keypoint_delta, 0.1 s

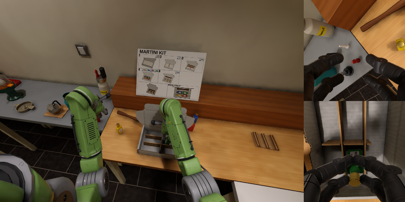R 89 682 372, 4 100 -1, 17 0 99, 0, tips 18 -8 146, 18 5 146, -18 15 146, -18 -15 146. L -282 540 471, -11 82 56, 53 53 -66, 33, tips 18 25 147, 18 -25 147, -18 -25 147, -18 25 146. Base. Camera 1628, 0 72 69, 100 0 0

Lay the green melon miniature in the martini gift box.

R533502495463499507463499507t500503499i500497498m500496499r500504498 L500500500501503498497498504i500499500m500499500r500501500 B500500500
